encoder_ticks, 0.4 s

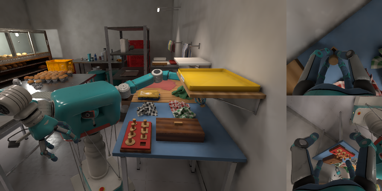R joints 130 76 -100 89 -42 80 81, 497 -239 210, 6 42 -91, -72 65 24, 100, tips 0 -57 123, 56 0 123, 0 56 123, -56 0 123. L joints 80 104 -85 57 -58 61 -69, 466 763 58, 47 9 -88, 73 -59 33, 13, tips 0 10 122, 12 0 122, 0 -16 122, -13 0 122. Torso joints 244. Base. Camera 1018 -268 567, -73 57 -38, 62 78 -2
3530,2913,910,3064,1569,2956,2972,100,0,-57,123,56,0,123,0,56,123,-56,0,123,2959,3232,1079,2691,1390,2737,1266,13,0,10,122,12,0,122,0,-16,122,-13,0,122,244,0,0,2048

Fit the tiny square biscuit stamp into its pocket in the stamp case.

3530,2913,910,3064,1569,2956,2972,100,0,-57,123,57,0,123,0,57,123,-57,0,123,2933,3401,1083,2965,1385,2502,1382,0,0,1,116,-4,-2,112,0,4,111,5,-2,111,244,0,0,2048
